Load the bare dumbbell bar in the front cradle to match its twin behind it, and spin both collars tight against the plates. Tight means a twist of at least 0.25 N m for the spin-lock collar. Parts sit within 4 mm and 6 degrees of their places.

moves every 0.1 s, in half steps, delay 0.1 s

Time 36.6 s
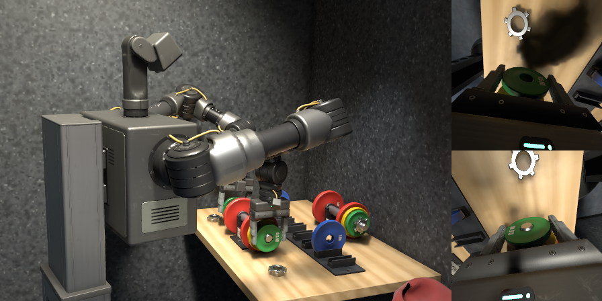C511 R533635596500600500406500465086e562538550 L509635662488599496593512534086e467538685

R489498526 L515494454e525496479
L515494458e524502481
L509494470e516502488
R498498500 L506494484e510500492
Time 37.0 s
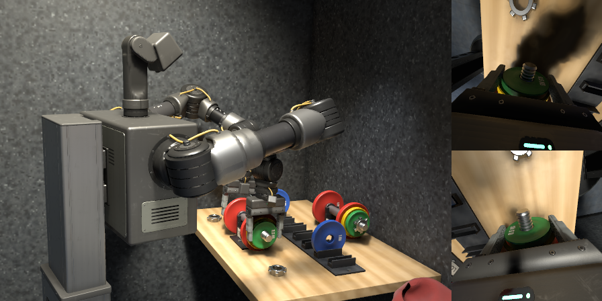C511 R531635601500600500406500466086e560538554 L512635654488599496593512534086e471539682

Le504498496
hold
hold
R500500500500500500518 L500498496500500500518
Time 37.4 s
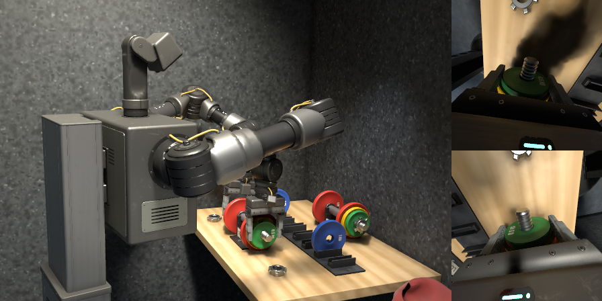C511 R531635601500600500406500466086e559538554 L512635653488599496593512534086e471539682

hold
hold
hold
R500496498 L500496502
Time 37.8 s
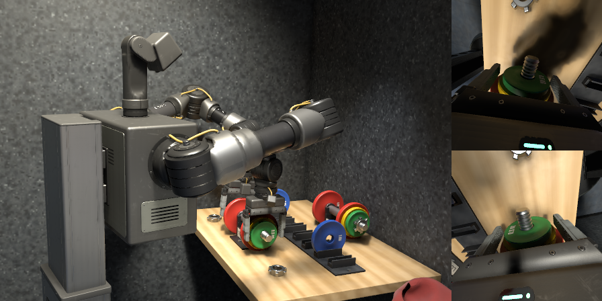C511 R531635601500600500406500466104e559539554 L512635653488599496593512534104e471539681

R500476496 L502472506
R502450492502500500478 L504440510500500500478
R505426480506500502500 L502414514
R509422464514498506500 L498406518500494498500e470436499
